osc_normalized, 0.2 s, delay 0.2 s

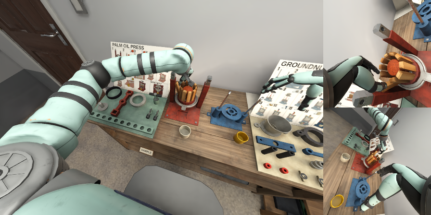R 466 -255 293, -1 0 -100, 50 87 0, 81, tips 13 -10 103, 18 89 104, 3 90 105. L 584 68 190, 8 25 -96, -90 44 4, 17, tips 13 -19 105, 13 -60 106, 5 -37 62. Base. Head 18 46. Camera 150 24 569, 54 21 -82, 30 -95 -5

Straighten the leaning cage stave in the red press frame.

[0.000, 0.000, 0.000, 0.000, 0.000, 0.000, -1.00, 0.000, 0.000, 0.000, 0.000, 0.000, 0.000, 0.000, 0.000, 0.000, 0.016, 0.048, -0.013, 0.019, -0.046, 0.246, 0.58, 0.000, 0.000, 0.000, 0.000, 0.000, 0.000, 0.000, 0.000, 0.000, 0.000, 0.000, 0.000, 0.000, 0.000]
